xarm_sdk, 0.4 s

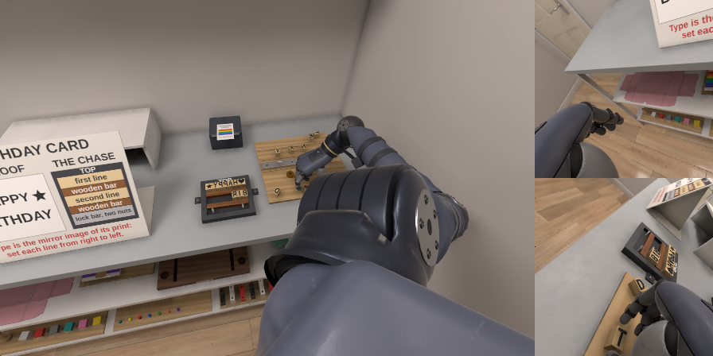R 234 -583 34, -1 0 -100, 74 68 0, 21, tips 16 22 124, 16 72 125, 6 43 74, -10 40 66, -22 39 60. L 611 227 99, 0 0 -100, -100 0 0, 96, tips 15 12 123, 21 -106 124, 4 -106 125, -13 -107 122, -28 -104 102. Base. Head -60 48. Camera 89 -68 653, 33 -58 -75, -87 -50 0
right.set_servo_cartesian([233.7, -582.5, 33.8, -179.9, -0.4, 132.7])
right.set_gripper_position(184)
right.move_thumb(15.5, 22.0, 124.5)
right.move_index(15.5, 72.1, 125.4)
right.move_middle(6.4, 43.4, 74.3)
right.move_ring(-9.8, 40.3, 66.1)
right.move_little(-21.7, 38.8, 59.7)
left.set_servo_cartesian([610.7, 227.5, 99.2, 180.0, 0.0, -90.0])
left.set_gripper_position(850)
left.move_thumb(15.0, 12.0, 123.1)
left.move_index(21.1, -105.6, 124.2)
left.move_middle(4.0, -106.2, 125.3)
left.move_ring(-12.6, -106.9, 121.5)
left.move_little(-28.2, -104.4, 102.2)
base.move(0.0, 0.0, 0.0)
head.move(-60.3, 48.3)

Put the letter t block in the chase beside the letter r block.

right.set_servo_cartesian([233.6, -582.4, 34.0, -179.9, -0.3, 132.7])
right.set_gripper_position(108)
right.move_thumb(15.4, 28.0, 124.5)
right.move_index(15.2, 66.1, 125.5)
right.move_middle(6.4, 43.4, 74.5)
right.move_ring(-9.9, 40.5, 66.0)
right.move_little(-21.5, 38.7, 59.7)
left.set_servo_cartesian([610.9, 227.5, 99.3, 180.0, 0.0, -90.0])
base.move(0.0, -0.1, 0.0)
head.move(-60.2, 48.3)
